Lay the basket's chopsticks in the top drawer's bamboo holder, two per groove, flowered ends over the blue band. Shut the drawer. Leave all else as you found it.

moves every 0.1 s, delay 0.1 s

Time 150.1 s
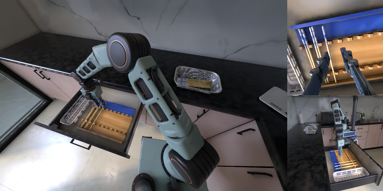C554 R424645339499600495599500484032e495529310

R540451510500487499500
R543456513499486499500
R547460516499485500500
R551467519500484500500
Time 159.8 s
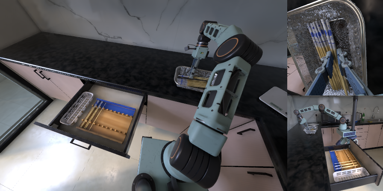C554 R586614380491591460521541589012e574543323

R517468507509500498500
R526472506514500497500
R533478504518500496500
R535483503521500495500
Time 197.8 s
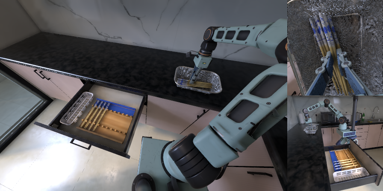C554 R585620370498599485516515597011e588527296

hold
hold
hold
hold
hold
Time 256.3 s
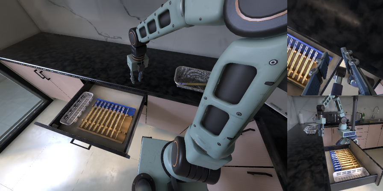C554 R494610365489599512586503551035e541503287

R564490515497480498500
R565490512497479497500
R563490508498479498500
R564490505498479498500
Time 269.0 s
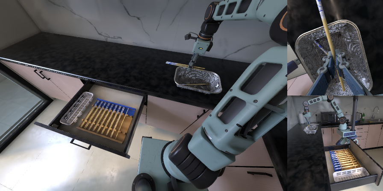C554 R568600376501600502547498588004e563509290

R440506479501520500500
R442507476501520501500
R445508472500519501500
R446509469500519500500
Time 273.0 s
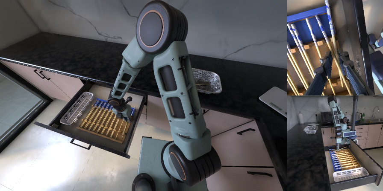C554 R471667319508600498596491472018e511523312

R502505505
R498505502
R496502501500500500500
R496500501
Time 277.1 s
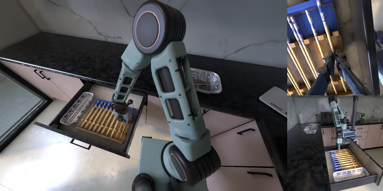C554 R468669314500600500596500472005e508521309

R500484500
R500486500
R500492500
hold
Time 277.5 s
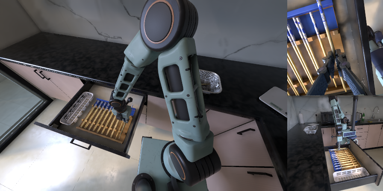C554 R468663314500600500596500472006e512518307

hold
hold
hold
R500500500500500499500
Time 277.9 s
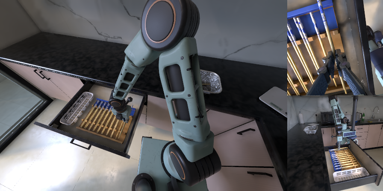C554 R468663314500600500596500472006e512518307

R500501501498500494500
R499502501497500490500
R498509501497500491500
R499515500498500494500
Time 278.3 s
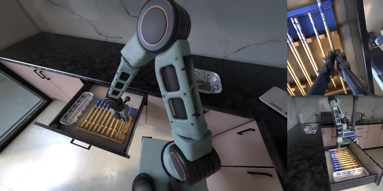C554 R467666315512599496595487472005e508522311

R501515500
R500511500500500499512
R500506500
hold
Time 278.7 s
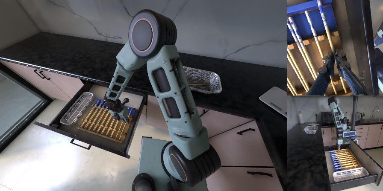C554 R467670315514599496595485472014e504526313

R500500500500500501500
hold
hold
hold
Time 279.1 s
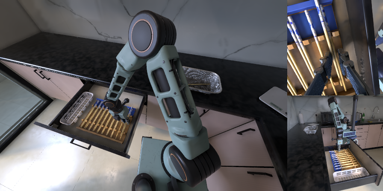C554 R467670315513599496595486472018e504526313

hold
hold
R500498500
R500487500
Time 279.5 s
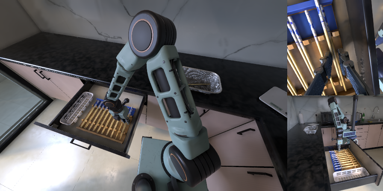C554 R467669314513599496595486472018e505526313

R501476502501500500488
R504475513504500501500e516484490
R508482527507500501500
R512492541510499501500
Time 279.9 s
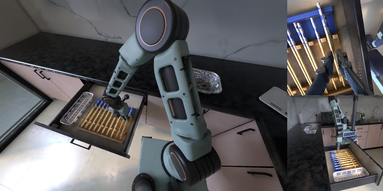C554 R469660320512599502595489471002e510520308

R515499550512499502500
R517502554513499502500
R516502552514499502500e499499498
R512506542512499502500
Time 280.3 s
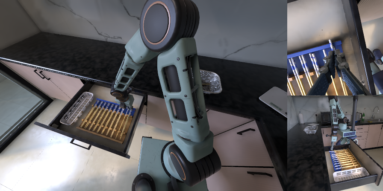C554 R476660342509598520596497471002e512518307

R509511530509500501500
R504514513
R500513500
R498508493
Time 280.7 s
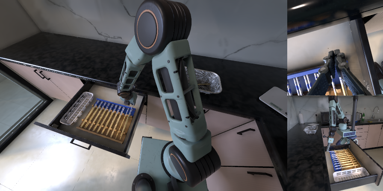C554 R478665349509596527596500471002e507521308

R497502490
R497500488
R497500489
R496500489
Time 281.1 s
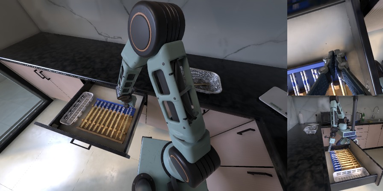C554 R477666345508596527596500471002e504520306

R497500490
R498500493
R500499498
R500493501
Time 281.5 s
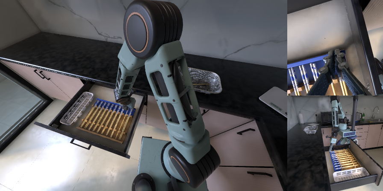C554 R476666342509596527596500471002e503520305

R500487502
R501485502
R501487501
R501492501
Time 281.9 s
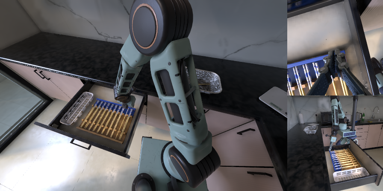C554 R476660343508596527596500471002e508516303

hold
hold
R498487497
R498471494500498500530
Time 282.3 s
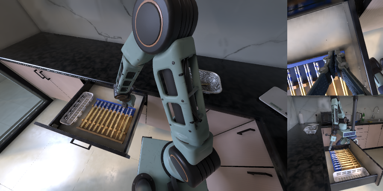C554 R476657342509596527596500471002e509515301

R499455496499492500500
R500446500497486500500
R504440505496481501500
R509439509496478501500
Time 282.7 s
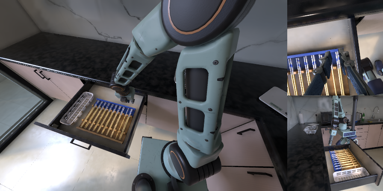C554 R476635342503597526599500490032e524504288

R520448515496476500500
R530457520496474499500
R541467526496474499500
R549474530496474499500
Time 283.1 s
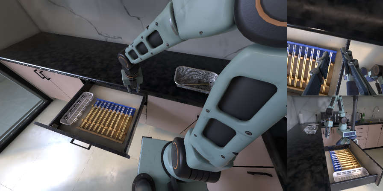C554 R489616350495598520596499527032e535500276

R553482531496474499500
R556485529496473498500e525505512
R558486525497473497500e527506513
R559486521497472497500
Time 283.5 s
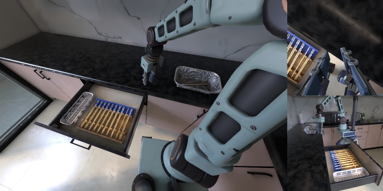C554 R513608362491599511579500562032e545501279

R558487515498471497500
R559487510498471496500
R559486505498471495500
R559487502498471495500
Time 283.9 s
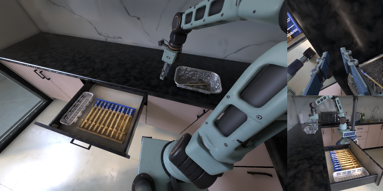C554 R539602366493600504545500589032e555504282

R559491501499473496500
R559495500499475496500
R556501500499480496500
R551507500499485497500
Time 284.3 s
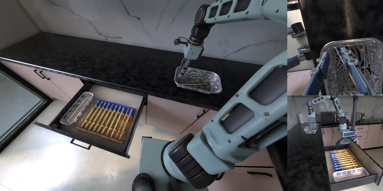C554 R564600366498600500511501599032e564506282

R547512501500489498500e523510504
R546515501500493498500e524511504
R539515501500495498500
R529512501500497499500
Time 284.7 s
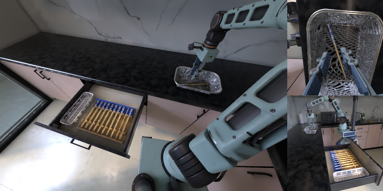C554 R584606366500600499498501600032e574511284

R515507500
hold
R500500500
hold
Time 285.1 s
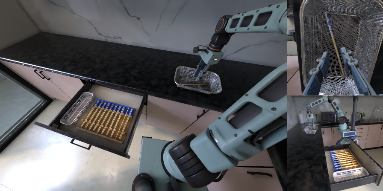C554 R588607366500600499497501600032e576512284

R500501500500499500478
R500510501
R500522501
R500526500
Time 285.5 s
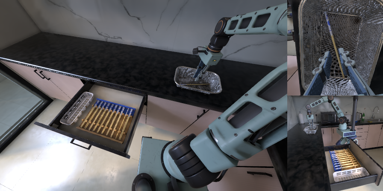C554 R588612367500600499496501600010e577513285

R500523500
R500520500
R500517500
R500514500
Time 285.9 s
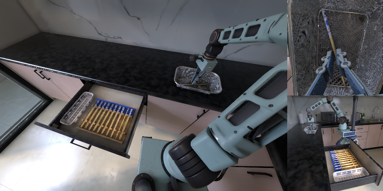C554 R588621367500600498496502600010e579516288

R500511500
R500506500
hold
hold
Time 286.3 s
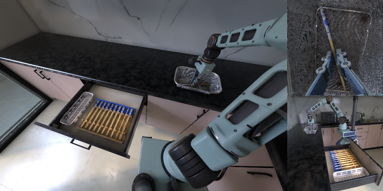C554 R588624367500600499496501600010e580517289

R500500500500500499490
hold
hold
R500500500
hold
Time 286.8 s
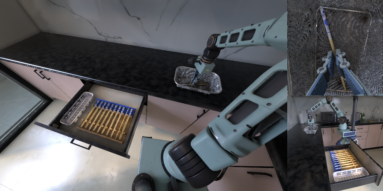C554 R588624367501600499496501600006e580516289

hold
R500495500
R500483500
R501472501500501500500
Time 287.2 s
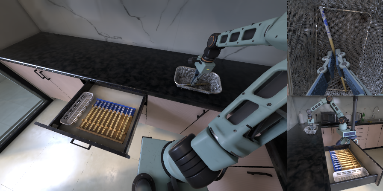C554 R588619367501600499496501600005e579515288

R503466502500502501500
R508465507500504501500
R517467514500509500500
R525474522500514500500
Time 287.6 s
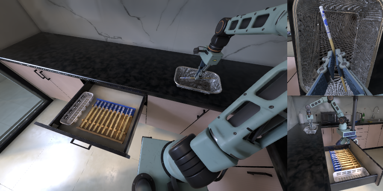C554 R592606370501600499503501600005e577514287

R532480527499517500500
R532486528500517500500
R526491523500514499500
R518494514500510499500
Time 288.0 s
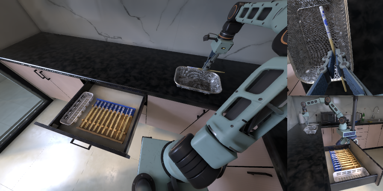C554 R604599380500600498527502596005e581522297

R508497506
hold
hold
R486500497500504500500
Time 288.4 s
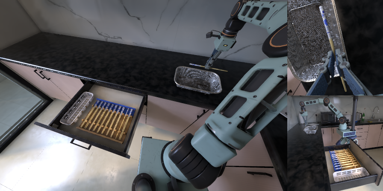C554 R606598382500600499532501595005e581524299

R470501493500508500500e489486489
R453500489500512499500e481479484
R442501486500516500500
R436501484500518501500
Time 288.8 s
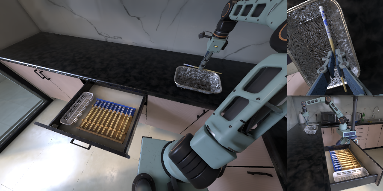C554 R588599378501600499547500588005e573515293

R437501483499517501500
R438502482499517501500
R438504481499517501500
R438506478499517500500
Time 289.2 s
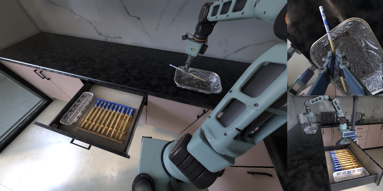C554 R560600370500600499568500573005e559506286

R439507476499517500500
R439509474500517501500
R442510474500516501500
R443512472499516501500
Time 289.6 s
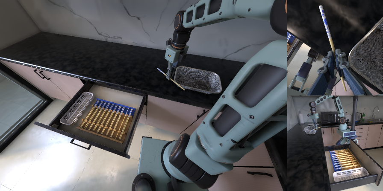C554 R534604359500600499584500554005e547501280

R443513470499516500500
R444515468500516500500
R445516467500516500500
R446516466499515501500
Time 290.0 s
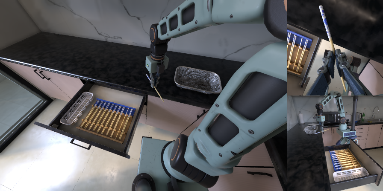C554 R510610346501600499595499532005e539499275

R446517466499515501500
R448519467500515501500e493502507
R448521468500516501500
R449526469499516500500
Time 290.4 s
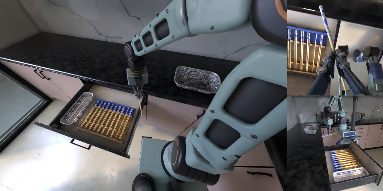C554 R486619332500600499600500510005e535500278

R451531471499516500500
R456540474500516501500
R462546479500515501500
R469554484500514501500
